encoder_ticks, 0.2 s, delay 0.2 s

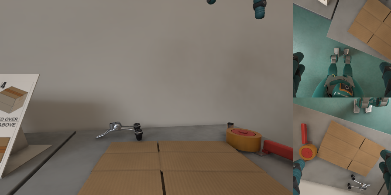R joints 19 131 27 97 135 -103 -61, 362 -355 395, 0 0 -100, 0 100 0, 126, tips 0 -75 146, 12 74 147, -12 74 147. L joints 143 37 -69 66 -61 115 -20, 439 -1 449, 0 0 -100, 0 -100 0, 126, tips 0 75 145, 12 -74 147, -12 -74 147. Torso joints 431. Base. Camera 184 -43 231, 88 -47 -9, -47 -88 0
2262,3543,2355,3156,3580,871,1355,126,0,-75,146,12,74,147,-12,74,147,3670,2473,1265,2801,1355,3359,1821,126,0,75,145,12,-74,147,-12,-74,147,431,0,0,2048

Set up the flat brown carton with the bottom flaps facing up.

2261,3541,2354,3152,3578,871,1350,126,0,-75,146,12,74,147,-12,74,147,3672,2466,1263,2791,1353,3361,1818,126,0,75,145,12,-74,147,-12,-74,147,431,12,-19,2035
